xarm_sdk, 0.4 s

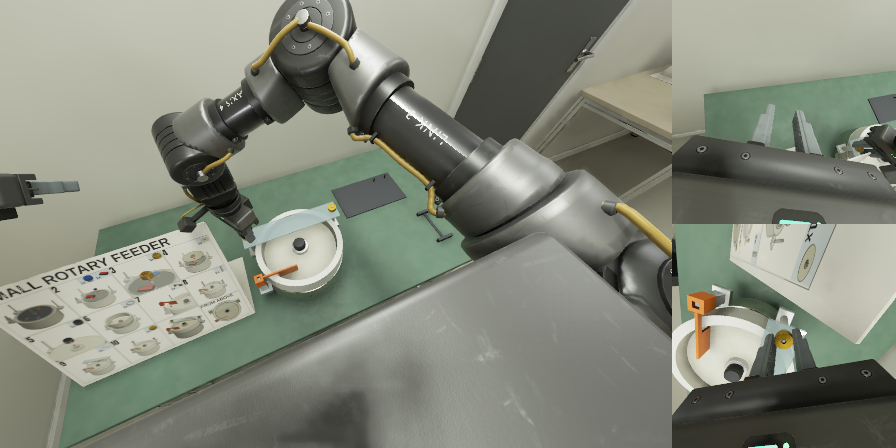R 486 67 974, -1 0 -100, 84 54 0, 24. L 589 329 1168, 67 -28 -68, -39 -92 0, 27. Base. Camera 115 -28 1477, 51 -22 -83, -40 -92 0
right.set_servo_cartesian([486.4, 66.8, 974.5, -179.8, -0.2, 122.9])
right.set_gripper_position(183)
left.set_servo_cartesian([588.8, 329.3, 1168.3, -179.7, -46.9, -22.9])
left.set_gripper_position(206)
base.move(0.0, 0.0, 0.0)

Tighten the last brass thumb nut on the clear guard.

right.set_servo_cartesian([486.7, 67.1, 974.4, -179.7, -0.2, 70.7])
right.set_gripper_position(4)
left.set_servo_cartesian([589.0, 329.2, 1168.2, -179.7, -46.9, -22.9])
